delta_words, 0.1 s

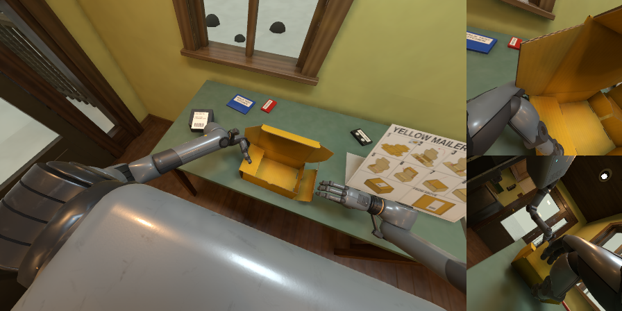R 363 616 175, -56 69 46, -73 -67 12, 52, tips 17 12 123, 27 80 124, 6 81 124, -16 81 121. L 97 628 371, 60 60 -53, -43 -32 -84, 96, tips 18 11 121, 29 -106 123, 6 -107 124, -18 -107 121. Base. Head 21 60. Camera 694, 0 87 50, 100 0 0

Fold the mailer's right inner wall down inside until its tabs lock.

R left 5 down 5 away 49 tipleft 2 open 1t500499500i500500500r500500500 L left 1 down 6 near 1 tipaway 1t492496500i500499500m500500500r500504502 B500500500
